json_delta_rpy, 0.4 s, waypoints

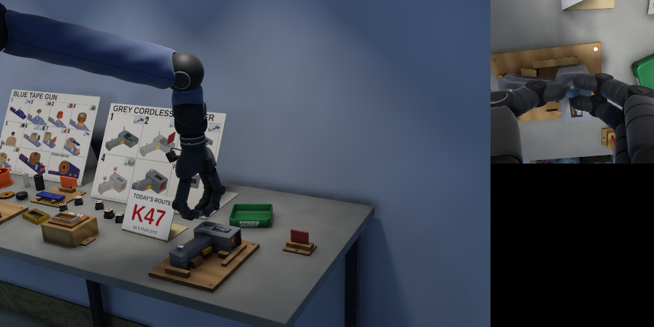R 597 -670 915, 0 -2 -100, 67 -74 1, 5, tips 0 -19 159, 15 10 160, -15 8 160. Camera -708 -585 1520, 93 -14 -34, -17 -98 -5

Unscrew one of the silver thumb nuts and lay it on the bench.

{"arm": {"position": {"x": 4.4, "y": 38.6, "z": 10.1}, "rotation": {"roll": 0.1, "pitch": -0.9, "yaw": -41.6}, "grip": 0.00, "thumb": {"thumb_x": 0.0, "thumb_y": 5.0, "thumb_z": -3.0}, "index": {"index_x": 0.0, "index_y": -3.3, "index_z": -1.9}, "middle": {"middle_x": 0.0, "middle_y": -4.5, "middle_z": -2.3}}}
